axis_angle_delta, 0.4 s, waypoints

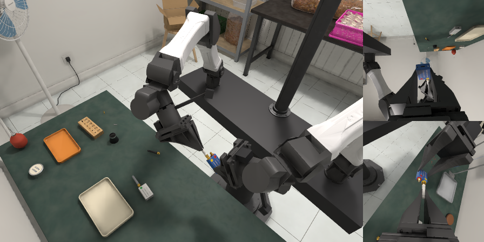R 429 19 217, -3 69 -72, 76 48 43, 6. L 408 88 176, 13 -89 -44, 99 16 -3, 29. Camera 706 284 741, -42 -53 -74, -79 61 1

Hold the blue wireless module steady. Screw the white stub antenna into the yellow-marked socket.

right position: 0.0 0.0 0.0; rotation: -0.13 0.78 -0.62 33.9; gripper: 0.1
left position: 0.0 0.0 0.0; gripper: 2.4
